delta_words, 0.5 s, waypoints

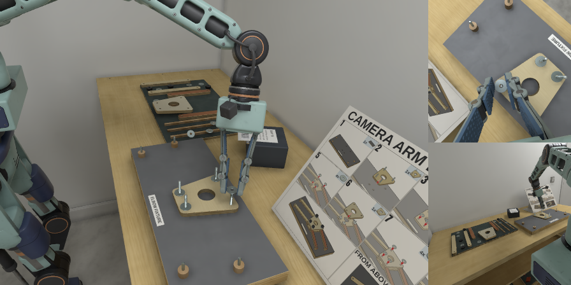R 62 431 519, -6 94 -34, -99 0 17, 23. Base. Camera 541, 3 53 85, 100 -5 0

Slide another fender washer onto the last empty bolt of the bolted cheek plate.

R right 1 down 4 away 2 tipaway 0 close 4 B500500500
